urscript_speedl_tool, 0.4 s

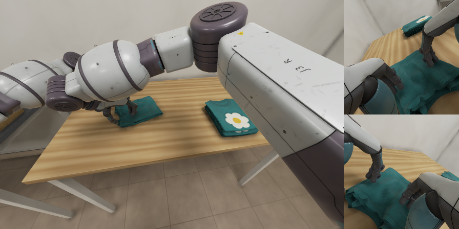R -244 391 422, -1 99 16, 75 -10 66, 65, tips 21 15 153, 30 101 154, 5 101 155. L -312 394 548, 12 99 -9, -95 8 -30, 65, tips 21 -15 153, 30 -101 155, 6 -101 155. Base. Head -10 42. Camera 1246, 0 67 74, 100 0 0

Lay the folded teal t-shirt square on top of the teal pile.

speedl(in_tool([-0.006, -0.006, 0.040, 0.00, 0.00, 0.00]), a=5) # right
rq_move(113) # right
set_thumb([0.000, 0.000, 0.000]) # right
set_index([0.000, 0.000, 0.000]) # right
set_middle([0.000, 0.000, 0.000]) # right
speedl(in_tool([-0.002, 0.003, 0.039, 0.00, 0.00, 0.00]), a=5) # left
rq_move(114) # left
set_thumb([0.000, 0.000, 0.000]) # left
set_index([0.000, 0.000, 0.000]) # left
set_middle([0.000, 0.000, 0.000]) # left
set_base([0.000, 0.000, 0.000])
set_head([0.00, 0.00])
